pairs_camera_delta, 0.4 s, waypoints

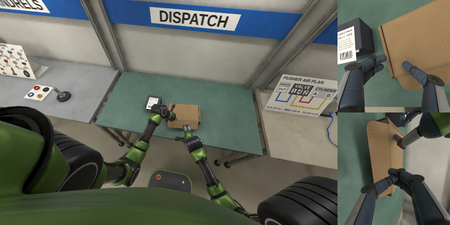R 116 98 871, -6 -57 82, -3 -82 -57, 0, tips 0 3 141, 12 -3 143, -12 0 143. L 2 16 943, -2 -4 100, 87 50 4, 36, tips 0 27 143, 12 -23 143, -12 -29 145. Base. Camera 1779, 0 -50 -86

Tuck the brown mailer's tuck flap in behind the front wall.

R: position x=-1 y=-1 z=+2 rotation rx=-0.1 ry=+0.1 rz=+0.0 thumb thumb_x=+0 thumb_y=+19 thumb_z=-14 index index_x=+0 index_y=-16 index_z=-10 middle middle_x=+0 middle_y=-15 middle_z=-8 | L: position x=-3 y=-4 z=-3 rotation rx=-0.4 ry=+4.6 rz=-5.2 grip=+6 thumb thumb_x=+0 thumb_y=+6 thumb_z=+2 index index_x=+0 index_y=+0 index_z=+0 middle middle_x=+0 middle_y=+0 middle_z=+0 | base forward=+0 left=+0 turn_left=+0.0
